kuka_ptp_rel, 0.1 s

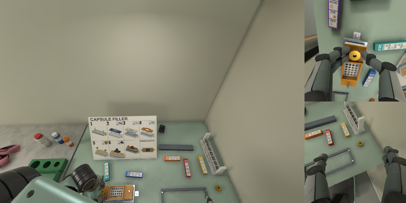R joints -55 5 139 -1 -41 96, 296 -247 162, 68 0 -73, 0 -100 0, 126, tips 0 -75 146, 12 74 147, -12 74 147. L joints -48 33 131 22 -78 -131, 175 313 78, 0 0 -100, 88 47 0, 25, tips 0 22 145, 12 -19 147, -12 -20 147. Torso joints 915. Base. Camera 128 27 823, 70 24 -67, 32 -95 0

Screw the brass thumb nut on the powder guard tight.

L: PTP_REL {A1 -0.15, A2 0.24, A3 0.03, A4 0.15, A5 0.20, A6 12.23}
L: GRIP(24.8)
